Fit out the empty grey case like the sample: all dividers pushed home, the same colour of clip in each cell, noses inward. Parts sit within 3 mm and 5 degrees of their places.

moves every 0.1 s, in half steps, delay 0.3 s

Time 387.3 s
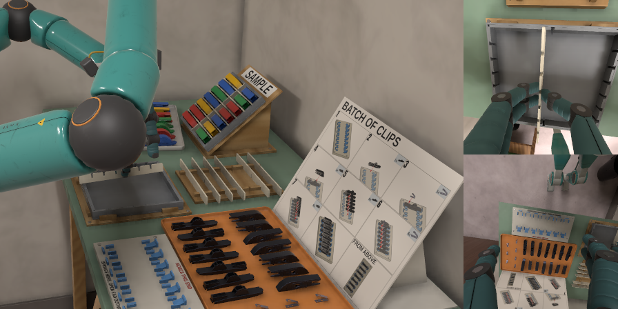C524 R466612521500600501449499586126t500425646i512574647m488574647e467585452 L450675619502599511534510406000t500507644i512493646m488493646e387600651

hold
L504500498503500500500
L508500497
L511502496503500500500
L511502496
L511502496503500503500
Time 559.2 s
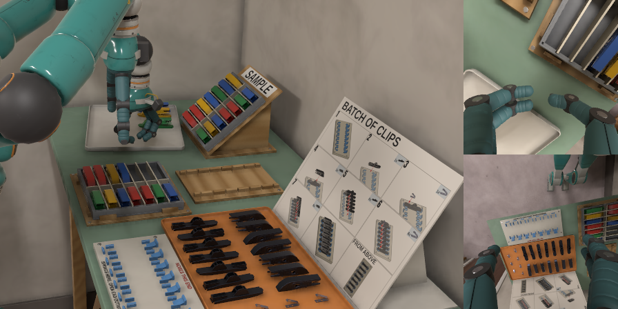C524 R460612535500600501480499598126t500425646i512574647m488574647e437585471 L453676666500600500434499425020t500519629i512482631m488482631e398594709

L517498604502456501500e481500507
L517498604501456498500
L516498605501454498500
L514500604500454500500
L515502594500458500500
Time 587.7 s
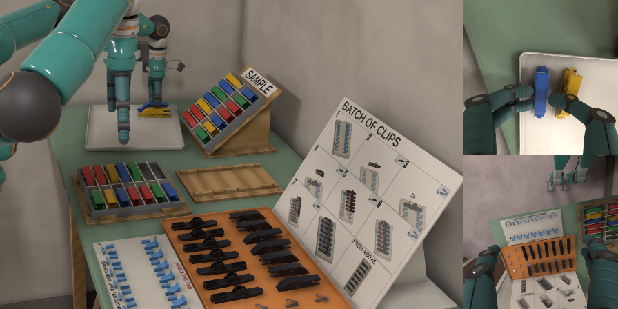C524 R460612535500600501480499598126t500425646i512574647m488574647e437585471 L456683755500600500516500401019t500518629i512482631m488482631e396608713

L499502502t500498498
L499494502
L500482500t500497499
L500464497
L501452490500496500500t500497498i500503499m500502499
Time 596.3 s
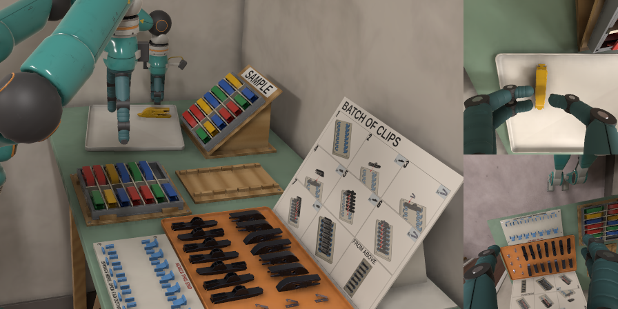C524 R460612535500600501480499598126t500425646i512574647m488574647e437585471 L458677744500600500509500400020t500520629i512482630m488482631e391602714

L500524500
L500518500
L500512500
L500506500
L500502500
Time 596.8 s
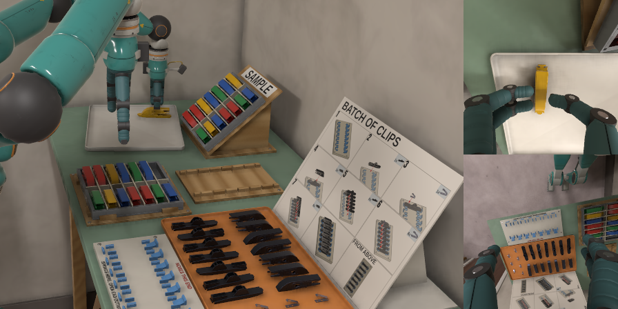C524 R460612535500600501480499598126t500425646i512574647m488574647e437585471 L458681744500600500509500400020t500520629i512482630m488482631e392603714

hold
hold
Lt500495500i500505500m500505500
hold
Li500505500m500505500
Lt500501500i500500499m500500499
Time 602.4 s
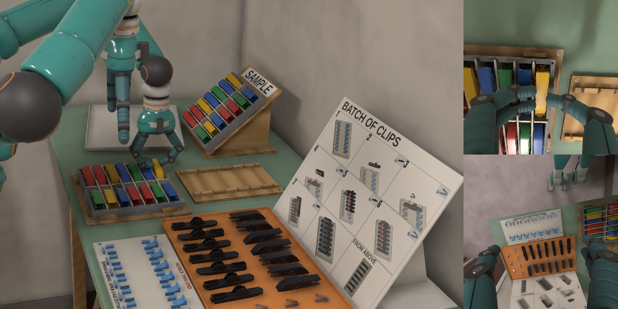C524 R460612535500600501480499598126t500425646i512574647m488574647e437585471 L467680638501600500595499532012t500516630i512486631m488486631e422590689

Lt500504500i500495500m500495500
Li500496500
Lt500501500m500498500
hold
L500498500t500499500
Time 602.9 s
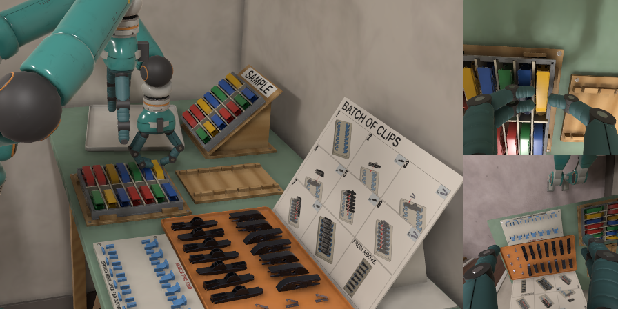C524 R460612535500600501480499598126t500425646i512574647m488574647e437585471 L467680638501600500595499532019t500519630i512483631m488483631e422590689

L500492500
L500482500
L500472500e494484498
L500470500e493480496
L500476500
L500484500502500501500
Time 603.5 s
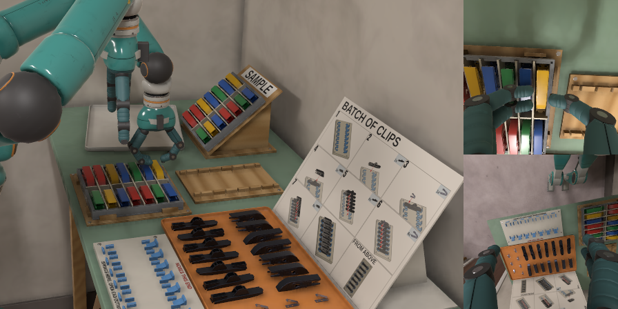C524 R460612535500600501480499598126t500425646i512574647m488574647e437585471 L467677638501600500595499532020t500519630i512482631m488482631e421589689

hold
L500498500
hold
hold
L495492493t500508500i500492499m500492499
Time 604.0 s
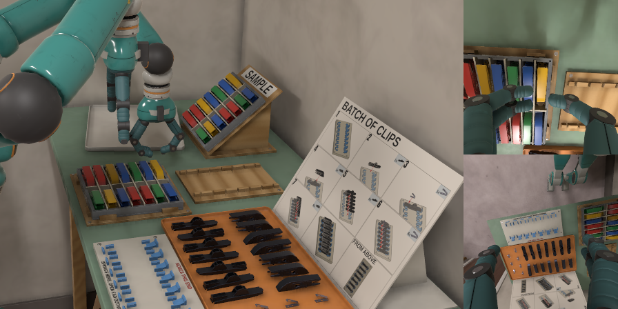C524 R460612535500600501480499598126t500425646i512574647m488574647e437585471 L467672638500600500595500532020t500519630i512482631m488482631e420585689

L490484487t500515502i500484503m500483503
L481470476t500517509i500477515m500476515
L473460467t500524515i500475515m500476515
L469454463m500484510
L467452462i500491503m500492503
L467450459t500504502
L467450459
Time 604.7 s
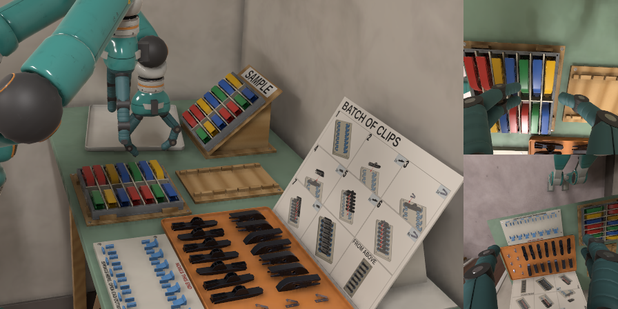C524 R460612535500600501480499598126t500425646i512574647m488574647e437585471 L463666633500600500595499532063t500539639i512458644m488458644e419582687

L468452460t500501499
L472456465t500501500
L478468473
L486478483e495480488
L494490492e497486492
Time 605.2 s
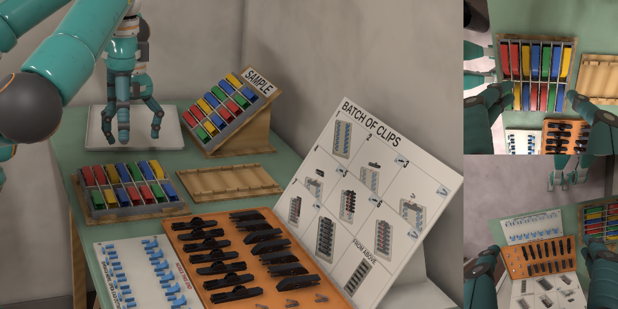C524 R460612535500600501480499598126t500425646i512574647m488574647e437585471 L454653622501600500595499532084t500550645i512449646m488450647e417574684

Le498496499
hold
hold
hold
hold
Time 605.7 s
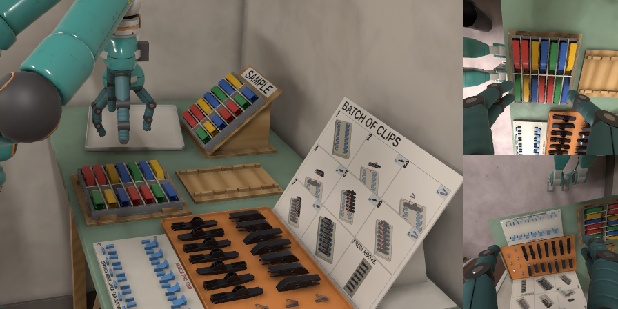C524 R460612535500600501480499598126t500425646i512574647m488574647e437585471 L450648617500600500595500532085t500552646i512449646m488450647e416570681

hold
hold
hold
hold
hold
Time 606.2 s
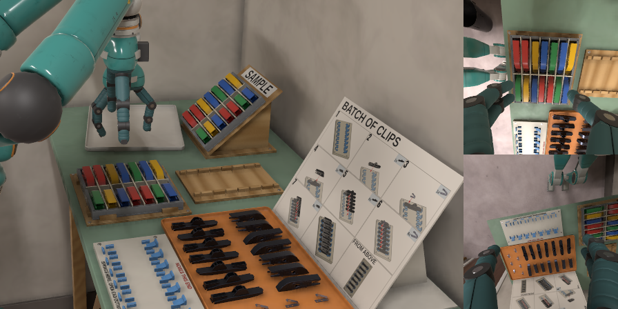C524 R460612535500600501480499598126t500425646i512574647m488574647e437585471 L450648617500600500595500532085t500552646i512449646m488450647e416570681

hold
hold
hold
hold
hold
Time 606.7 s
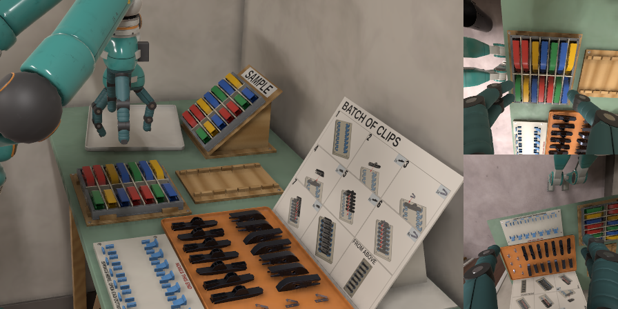C524 R460612535500600501480499598126t500425646i512574647m488574647e437585471 L451648618500600500595500532085t500552646i512449646m488450647e416570681

done
